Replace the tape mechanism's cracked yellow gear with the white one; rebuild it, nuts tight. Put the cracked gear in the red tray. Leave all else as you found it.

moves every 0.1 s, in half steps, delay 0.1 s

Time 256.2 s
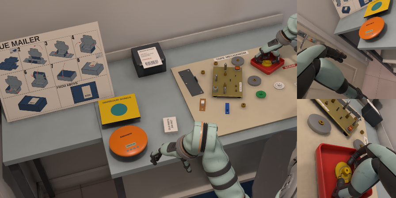C546 R598803585498600496401499511021t513515591i514561592m505537553e659731531 L499758434500600500592500460080t513510603i518411604m503411605e549770387

Rt500504499i501495499
Rt501500500i500499500
Rt500499500i500501500
Rt500498500i500502500
Rt499497500i499503500
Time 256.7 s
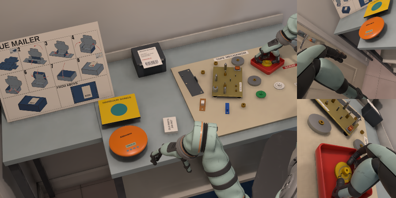C546 R598803585498600496401499511022t514515591i514561592m505537553e659731531 L499758434500600500592500460080t513510603i518411604m503411605e549770387

Rt499496500i499504500
Rt499494500i499507499m500499503
Rt499496500m500500505
Rm500500505
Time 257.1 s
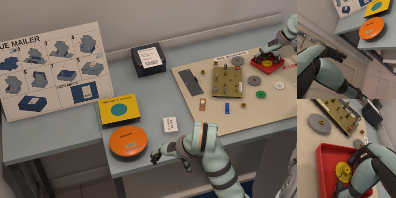C546 R598803585498600496401499511030t513510591i513567592m505537554e659731531 L499758434500600500592500460080t513510603i518411604m503411605e549770387

Rm500500505
R499492498m500500505
R499486498t500501500
R501478496500498500500
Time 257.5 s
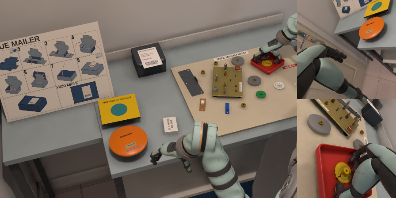C546 R598803585498600496401499511032t512508591i513570591m505537561e659731531 L499758434500600500592500460080t513510603i518411604m503411605e549770387

R503472489500496500500
R506472468502492499500
R509474446502486499500
R513480426502482499500
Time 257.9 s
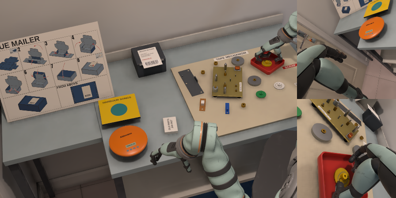C546 R599798580499600497400499506031t512509591i513570591m505537562e663727530 L499758434500600500592500460080t513510603i518411604m503411605e549770387

R516488408504478501500
R516496404504478501500
R514504411502480499500
R512510429500482500500
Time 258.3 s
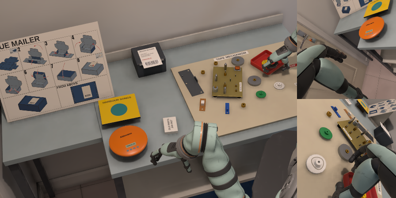C546 R602796562500600500400500491031t512509591i513570591m505537562e673722523 L499758434500600500592500460080t513510603i518411604m503411605e549770387

R507516451500486500500
R504514473
R501504489500498500500
hold
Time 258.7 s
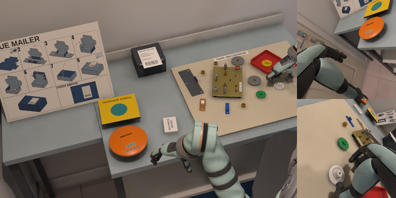C546 R604799553500600500401500483031t512509591i513570591m505537562e676723518 L499758434500600500592500460080t513510603i518411604m503411605e549770388

hold
R502510499
R504522499
R501522497
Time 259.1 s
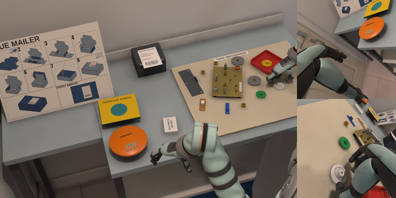C546 R604801553500600500402500483031t512509591i513570591m505537562e676724518 L499758434500600500592500460080t513510603i518411604m503411605e549770387

R499516498
R499506498
hold
hold
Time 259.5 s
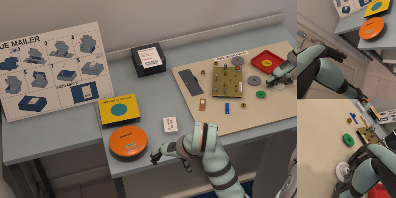C546 R604805553500600500402500483031t512509591i513570591m505537562e675727518 L499758434500600500592500460080t513510603i518411604m503411605e549770387

Rt501502499i501497500
Rt501504499i501495500
R502498499
Rt501505500i500495500
Ri500495500
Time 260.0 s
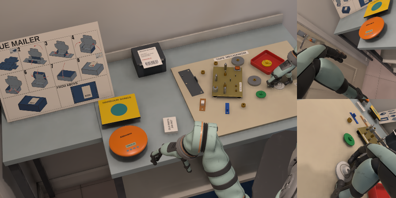C546 R604805553500600500402500483026t513513590i514565591m505537562e675727517 L499758434500600500592500460080t513510603i518411604m503411605e549770387

R499496498t500503500i500495500
Rt500501500i500498500
Ri500498499
Rt500502499i500497499m500500498
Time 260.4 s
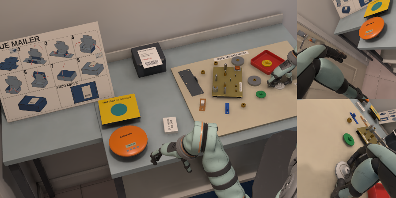C546 R604805553500600500402500483022t513515591i514562591m505537562e675727518 L499758434500600500592500460080t513510603i518411604m503411605e549770387

Ri501496499m500500497
R499496498t500504499i500496499
R499490498i501495499m500500497
R499484498t500505499
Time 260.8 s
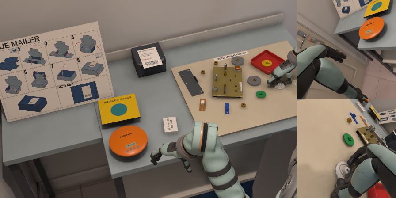C546 R604804553500600500402500483021t514515591i514562591m505537559e675727518 L499758434500600500592500460080t513510603i518411604m503411605e549770387

R497476499i501493499m500500497
R493466498t501506498i501493498e504472511
R477456501
R458452506t500508498i501491497m500500498
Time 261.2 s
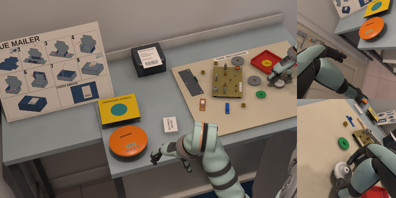C546 R603799553500600500401500483021t514516591i514562592m505537556e676723519 L499758434500600500592500460080t513510603i518411604m503411605e549770387

R436460509
R413472512
R403486513t500509498m500501498
R401494514
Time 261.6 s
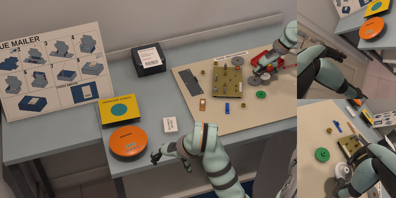C546 R587792556500600500402500483021t514516591i514562592m505537554e669719528 L499758434500600500592500460080t513510603i518411604m503411605e549770387

R403496513
R407498512
R419502510
R437506508
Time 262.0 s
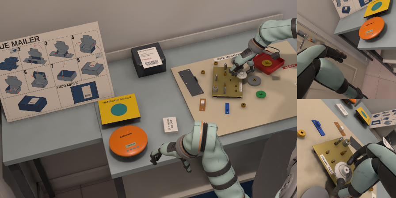C546 R566792559500600500402500483022t514516591i514561592m505538553e653723538 L499758434500600500592500460080t513510603i518411604m503411605e549770387

R461512504501500502500
R481516500
R495510497
hold
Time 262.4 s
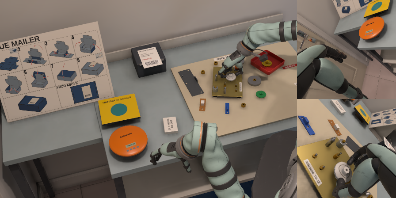C546 R558796560500600500402500483022t514516591i514561592m505538553e645729540 L499758434500600500592500460080t513510603i518411604m503411605e550770387

hold
hold
R499498498496500499500
R499500498492500501500
R499500498491500499500
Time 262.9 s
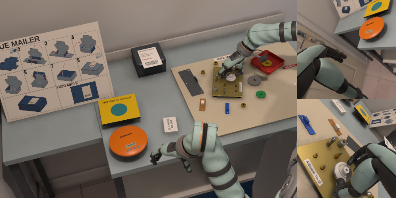C546 R558796560500600498402500483022t514516591i514561592m505538553e644730540 L499758434500600500592500460080t513510603i518411604m503411605e550770387

R501498497491498499500
hold
hold
hold
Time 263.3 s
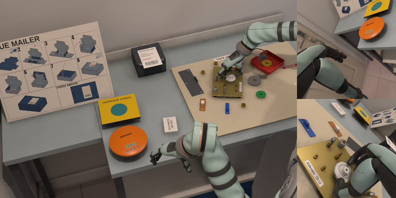C546 R558797560500600492402499482022t514516591i514561592m505538553e643731540 L499758434500600500592500460080t513510603i518411604m503411605e550770387

R502498499499502498500
hold
R502498499
hold
hold
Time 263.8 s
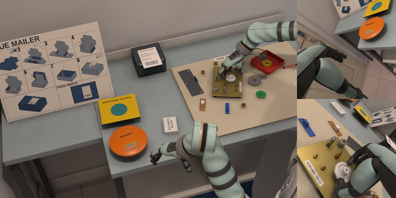C546 R559797560501600492402500483022t514516591i514561592m505538553e643731540 L499758434500600500592500460080t513510603i518411604m503411605e550770387

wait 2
R499498498
R499500498
R501500497
R501500497
hold
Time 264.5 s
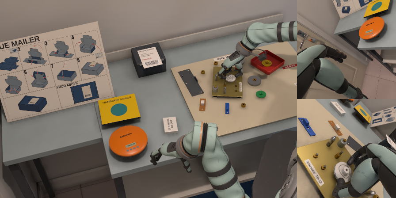C546 R558797560501600492402500483022t514516591i514561592m505538553e642731540 L499758434500600500592500460080t513510603i518411604m503411605e550770387

hold
hold
R501498497
R501502497503500501500
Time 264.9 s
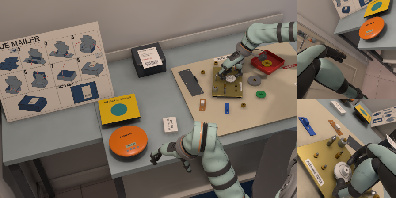C546 R558798560501600492402500483022t514516591i514561592m505538553e642731540 L499758434500600500592500460080t513510603i518411604m503411605e550770387

R501506497
R501506497
R501504497
R501504497
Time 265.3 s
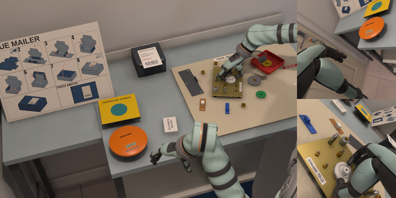C546 R558799560500600493402499483022t514516591i514561592m505538553e642732540 L499758434500600500592500460080t513510603i518411604m503411605e550770387

R501504497
hold
hold
hold
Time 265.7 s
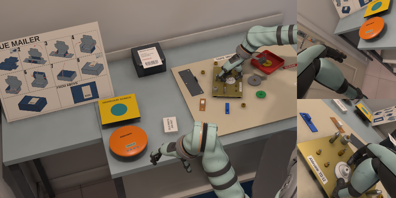C546 R559801560500600493402499483022t514516591i514561592m505538553e642733539 L499758434500600500592500460080t513510603i518411604m503411605e550770387

Rt500504499i501495499
Rt501500500i500499500
Rt500499500i500501500
Rt500498500i500502500
R499496498t499497500i499503500
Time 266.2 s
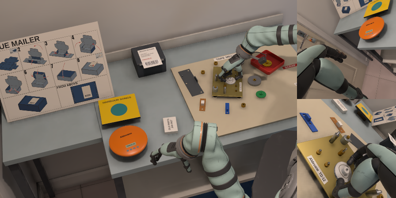C546 R559801560500600493402499483022t514515591i514562592m505538553e642733539 L499758434500600500592500460080t513510603i518411604m503411605e550770387

Rt499496500i499504500
Rt497495500i499507499m500499504
Rt498496500m500500505
Rt499498500m500500505
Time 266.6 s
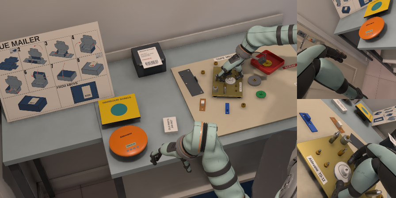C546 R558801560500600493402499483028t513511591i513566592m505538554e642733539 L499758434500600500592500460080t513510603i518411604m503411605e550770387

Rt501499500i500501500m500500505
R501492497m500499504
R501486497m500499503
R501478497m500500502
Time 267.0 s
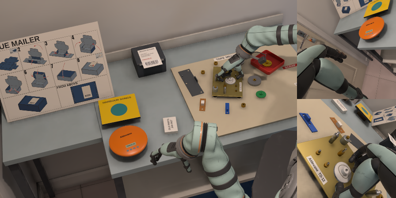C546 R558800560500600493402499483032t512509591i513570591m505537560e642733539 L499758434500600500592500460080t513510603i518411604m503411605e550770387

R501470497m500500501
R501474497
hold
hold
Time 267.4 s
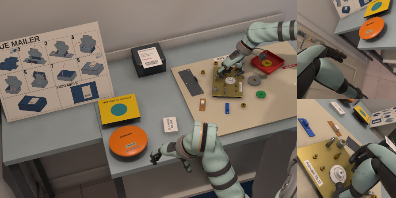C546 R559796560500600493402499483032t513509591i513570591m505537562e643730540 L499758434500600500592500460080t513510603i518411604m503411605e550770387

hold
R511496490500506500500t501505499i501494500
R525496479502512499500t501511499i501489500
R544496466504520501500t501511499i501488500
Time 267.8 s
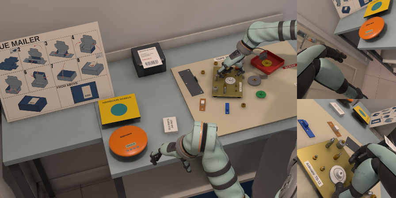C546 R559796560500600493401499485031t513509591i513569591m505537562e645729540 L499758434500600500592500460080t513510603i518411604m503411605e550770387

R558496458504526501500t501510500i500495500
R566498451504530499500t501506500i501495500
R569500447504534499500t499496500i500499500e573480459
R567504448504532501500t499493500i500498500e576514437
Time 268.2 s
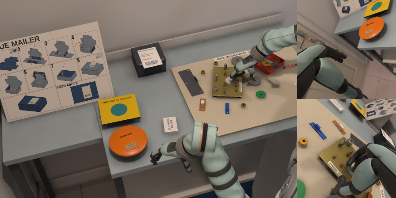C546 R571796552500600496400500503014t514521591i514558591m505537562e658721537 L499758434500600500592500460080t513510603i518411604m503411605e550770387

R559508455504528501500t500499500i500499500
R542514469504522499500t501503500
R523516482504516499500i500499500
R509510491t501503500
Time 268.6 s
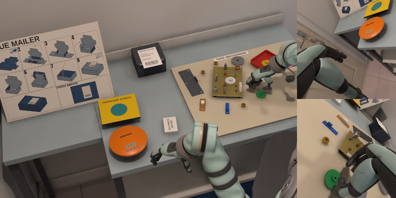C546 R583798543499600499403499524015t514519591i514556591m505537562e672726522 L499758434500600500592500460080t513510603i518411604m503411605e549770388

Rt500502499i500496499
Rt500501500i500499500
Rt500501499i500498499
R499498498t500501500i500502500
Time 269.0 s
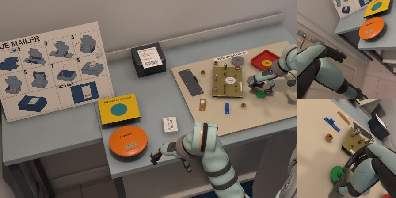C546 R584799542499600500404499528011t514522590i515554591m505537562e673729519 L499758434500600500592500460080t513510603i518411604m503411605e549770388

R502504499
R502512499499500498500i500501501
R500512500
R500508500
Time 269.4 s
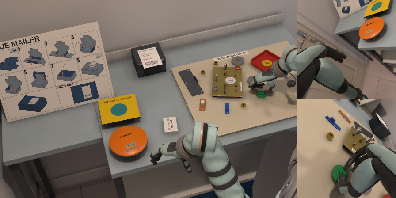C546 R585801542500600500404500528011t514523590i515556591m505537562e673729519 L499758434500600500592500460080t513510603i518411604m503411605e549770388

R501504497
R501500497
hold
hold
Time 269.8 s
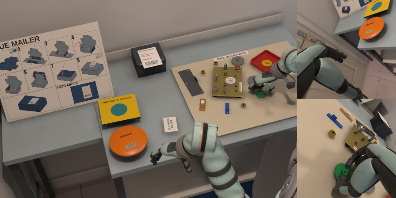C546 R585803542500600500404500528011t514523590i515556592m505537562e672730519 L499758434500600500592500460080t513510603i518411604m503411605e549770388

Rt500505500i500495500
R499496498
Ri500495500
Ri501495500
Ri501495500
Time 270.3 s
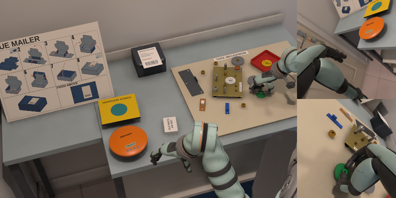C546 R585803542500600500404500528004t514527590i515551592m505537562e672730519 L499758434500600500592500460080t513510603i518411604m503411605e549770388

Rt500501500i501494500
Rt500498500i500499499
Rt501502498i501497497m500500499
Ri500498497m500500498
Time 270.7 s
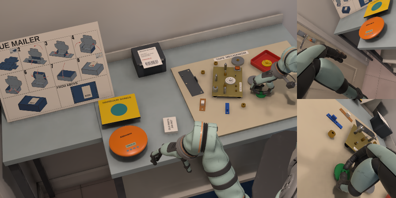C546 R585803542500600500404500528002t514527591i516547593m505537562e672730519 L499758434500600500592500460080t513510603i518411604m503411605e549770388

Rt501505498i501496498m500500497
R501494497i500496499
R501488497m500500497
R500480500500502500500t501506498i501494498
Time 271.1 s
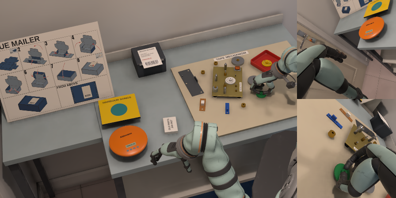C546 R585802542500600500404500528002t515527590i516547591m505537559e672730519 L499758434500600500592500460080t513510603i518411604m503411605e549770388

R496472501500506500500t500507497i501493497m500500497
R492464507500512500500
R483458518500516500500t501509496i502492495m500500497
R470460535500520500500
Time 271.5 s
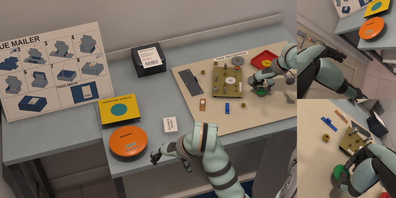C546 R584797543500600500405501532002t514527590i515547592m505537556e673729519 L499758434500600500592500460080t513510603i518411604m503411605e549770388

R453470554500526500500
R442482566500530500500i499491495m500501498
R441492570502530499500
R447500562503528501500
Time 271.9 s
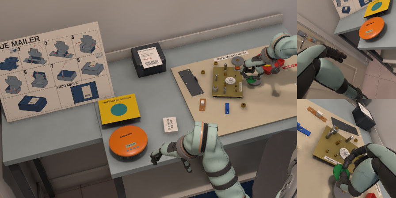C546 R575791554500600499413501549001t515528590i517547592m505537554e665733525 L499758434500600500592500460080t513510603i518411604m503411605e549770388

R456506551503522501500
R471512533502516499500
R484516516500510500500
R496514506501506502500
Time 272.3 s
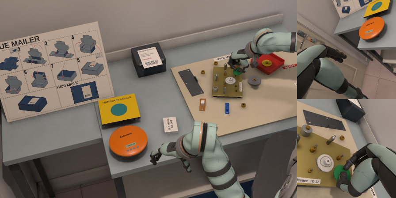C546 R565793566501600499423501564002t515528591i515547593m505538553e653740529 L499758434500600500592500460080t513510603i518411604m503411605e549770388

hold
R501498497502500499500
hold
hold
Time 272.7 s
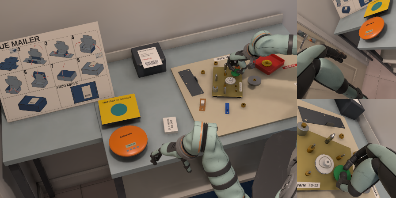C546 R564795567500600500424500565002t515528591i515547593m505538553e652742529 L499758434500600500592500460080t513510603i518411604m503411605e549770388

R501498497497500505500
R501498496497500509500
R501498496495500510500
R501496496495500510500
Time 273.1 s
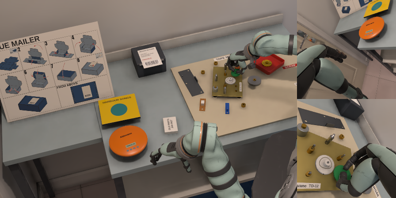C546 R564796567497600498424499565002t515528591i515547593m505538553e652742528 L499758434500600500592500460080t513510603i518411604m503411605e549770388

R501496497
hold
hold
R499498498
R499500496498500501500
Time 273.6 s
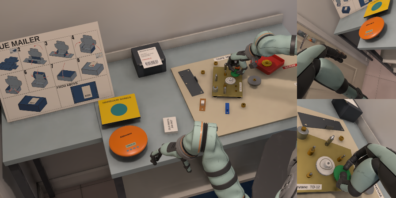C546 R564796566492600496424497565002t515528591i515547593m505538553e653742527 L499758434500600500592500460080t513510603i518411604m503411605e549770388

R501502496
R501502497
hold
hold
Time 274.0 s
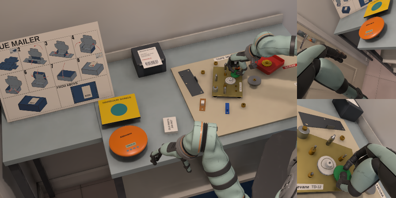C546 R564797566492600495424497566002t515528591i515547593m505538553e653743527 L499758434500600500592500460080t513510603i518411604m503411605e549770388

hold
R501498497
R501502497
R499506498
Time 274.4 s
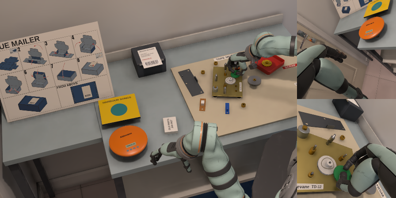C546 R564797566492600495424497566002t515528591i515547593m505538553e653743527 L499758434500600500592500460080t513510603i518411604m503411605e549770388

R499508496
R499506496
hold
hold
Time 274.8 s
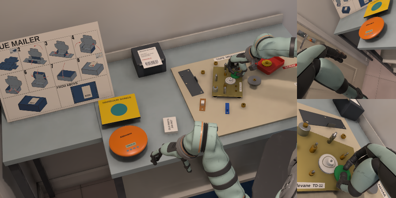C546 R564799566492600495425497566002t514528590i515547593m505538553e653743527 L499758434500600500592500460080t513510603i518411604m503411605e549770388

hold
Rt501504498i501495497
Rt501500500i500499500
Rt500499500i500501500
Rt500498500i500502500
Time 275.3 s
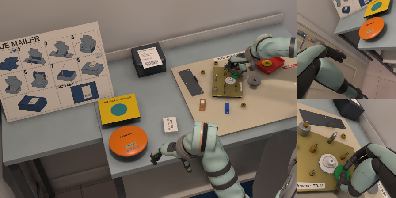C546 R564799566492600495425497566002t514527591i515547593m505538553e653744527 L499758434500600500592500460080t513510603i518411604m503411605e549770388

Rt500497500i500503500
Rt499493501i499509499m500499504
Rt500496500m500499506
Rt500499500m500498506
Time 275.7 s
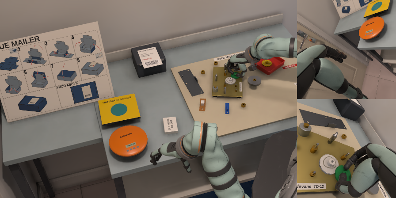C546 R563799566492600495424497566007t514524591i515550592m505537553e652744527 L499758434500600500592500460080t513510603i518411604m503411605e549770388

Rm500500505
Rm500500504
R501492497
R501484497
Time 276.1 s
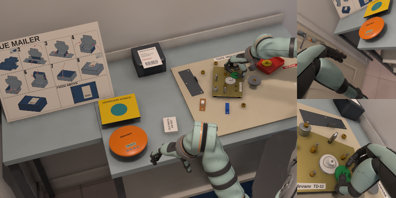C546 R563799566492600495424497566011t514523591i514556592m505536561e653744527 L499758434500600500592500460080t513510603i518411604m503411605e549770388

R501472497
R501460497
R501454497
R501452497
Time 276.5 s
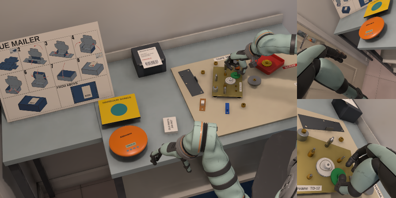C546 R564793566492600495425497566011t514523591i514556592m505536562e654741528 L499758434500600500592500460080t513510603i518411604m503411605e549770388

R502462499e504486507
R501480497
hold
hold
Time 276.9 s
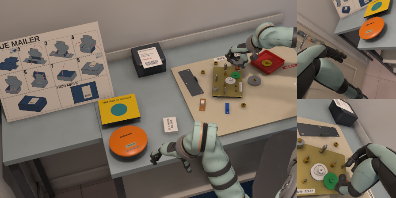C546 R564786566492600495424497566011t514523591i514556592m505536562e655738530 L499758434500600500592500460080t513510603i518411604m503411605e549770388

hold
Rt500499501i499501502
Rt500494507i498507509
Rt500483513i498520513
Rt500474512i499526510
Rt499474506i501522504
